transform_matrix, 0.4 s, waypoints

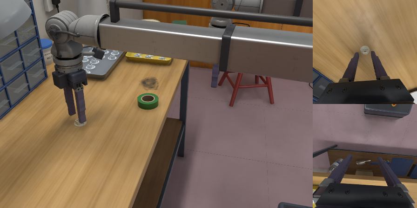R 576 -204 793, 0 0 -100, 0 100 0, 80. L 912 94 793, 1 0 -100, -86 52 -1, 38. Camera 535 734 1282, 20 -82 -54, -97 -24 0
right matrix: -1.000 -0.001 0.000 0.576 -0.001 1.000 0.000 -0.204 0.000 0.000 -1.000 0.793; gripper: 0.080
left matrix: -0.518 -0.856 0.008 0.912 -0.856 0.518 0.000 0.094 -0.004 -0.007 -1.000 0.793; gripper: 0.038

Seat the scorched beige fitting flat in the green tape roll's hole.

right matrix: -1.000 0.000 0.001 0.576 0.000 1.000 0.000 -0.204 -0.001 0.000 -1.000 0.785
left matrix: -0.518 -0.855 0.008 0.912 -0.855 0.518 -0.001 0.094 -0.004 -0.007 -1.000 0.785
